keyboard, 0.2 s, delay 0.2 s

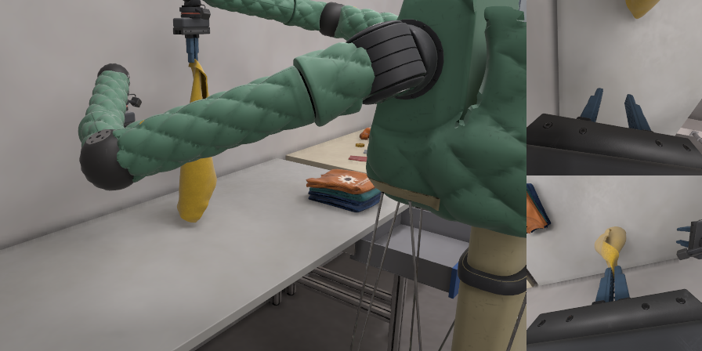R -218 129 1583, 0 100 1, -64 0 -77, 4. L -414 379 1394, 0 100 1, 76 1 -64, 40. Base. Camera 1473, 0 31 95, 100 0 0

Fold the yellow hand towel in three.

R> d9 f18 s8 L> f2 w2
